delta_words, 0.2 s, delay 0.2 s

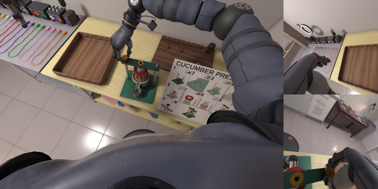R -83 441 392, 1 100 0, -77 1 -64, 21, tips 16 28 124, 23 63 124, 7 64 124, -10 40 58, -21 40 53. L -368 223 375, 0 100 1, 46 1 -89, 96, tips 15 12 123, 21 -106 124, 4 -106 125, -13 -107 122, -28 -104 102. Base. Head -12 66. Camera 654, 0 91 41, 100 0 0

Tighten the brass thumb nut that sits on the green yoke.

R left 2 cw 41 close 15t502517495i499495499m499495498r499502498l500502498 L left 1 B500500500
